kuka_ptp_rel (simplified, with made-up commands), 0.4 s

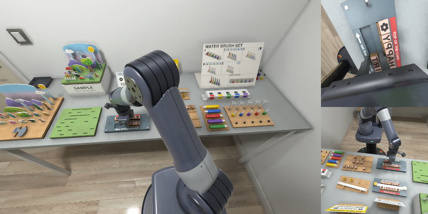R joints -40 45 86 0 50 130, 421 304 37, 0 0 -100, 100 0 0, 29. Torso joints 486. Base. Camera 16 149 685, 62 -5 -78, -7 -100 0

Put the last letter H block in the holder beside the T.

PTP_REL {A1 1.12, A2 -3.04, A3 0.21, A4 0.00, A5 2.83, A6 -1.11}
